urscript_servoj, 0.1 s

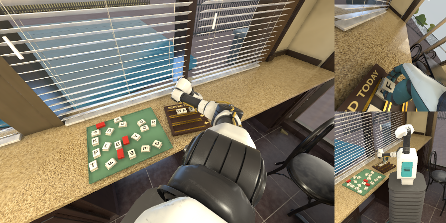R joints -4 60 73 29 -95 117, 246 -717 60, 0 0 -100, -64 -77 0, 29, tips 15 25 124, 23 69 125, 6 69 125, -10 42 56, -22 41 51. Torso joints 442. Base. Head -56 46. Camera 35 -74 676, 39 -57 -72, -83 -56 0
servoj([-0.0628, 1.0553, 1.2793, 0.5058, -1.6517, 2.0413])
rq_move(179)
set_thumb([0.015, 0.025, 0.124])
set_index([0.023, 0.069, 0.125])
set_middle([0.006, 0.069, 0.125])
set_ring([-0.010, 0.042, 0.056])
set_little([-0.022, 0.041, 0.051])
set_torso([0.442])
set_base([0.000, 0.000, 0.0000])
set_head([-0.9776, 0.8004])

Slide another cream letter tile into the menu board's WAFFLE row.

servoj([-0.1126, 1.1002, 1.2078, 0.5719, -1.5750, 2.0438])
rq_move(218)
set_thumb([0.017, 0.041, 0.120])
set_index([0.022, 0.060, 0.123])
set_middle([0.006, 0.061, 0.123])
set_ring([-0.011, 0.042, 0.057])
set_little([-0.021, 0.041, 0.052])
set_base([0.000, 0.000, 0.0001])
set_head([-0.9751, 0.7997])
